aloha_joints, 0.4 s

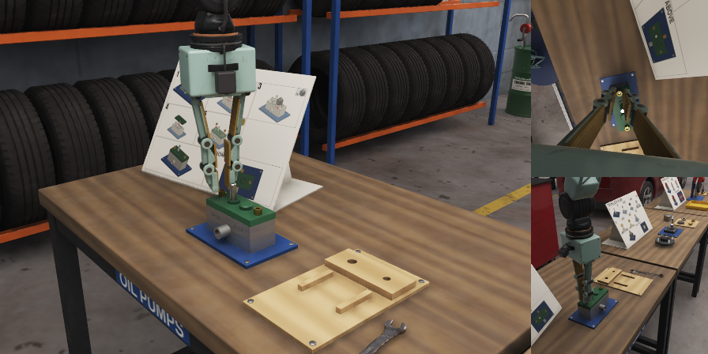R joints -25 42 111 0 27 -91, 687 309 111, 0 0 -100, 90 44 0, 18. Torso joints 163. Base. Camera 873 -644 467, -10 93 -34, 99 11 -1
[-0.441, 0.730, 1.929, -0.005, 0.480, -1.583, 0.10, 0.163, 0.000, 0.000, 0.000]

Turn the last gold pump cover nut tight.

[-0.441, 0.735, 1.930, -0.002, 0.474, -2.192, 0.10, 0.163, 0.000, 0.000, 0.000]
